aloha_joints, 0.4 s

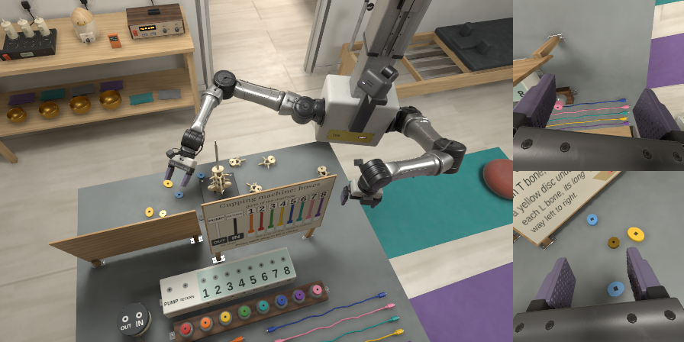R joints 66 107 -71 96 -99 28 19, 423 -739 149, 81 -28 -52, -33 -94 -1, 63. L joints 119 4 -93 71 -62 98 -112, 515 -56 283, 0 0 -100, 0 100 0, 94. Torso joints 338. Base. Camera 1064 -427 1258, -55 0 -84, -7 100 5
[2.072, 0.073, -1.625, 1.243, -1.091, 1.714, -1.949, 1.00, 1.155, 1.869, -1.233, 1.669, -1.735, 0.494, 0.331, 0.68, 0.338, 0.000, 0.000, 0.000]

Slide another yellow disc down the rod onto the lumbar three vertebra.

[2.072, 0.074, -1.625, 1.244, -1.090, 1.713, -1.949, 1.00, 1.138, 1.654, -1.226, 1.465, -2.295, 0.685, 0.941, 0.68, 0.338, 0.000, 0.000, 0.000]
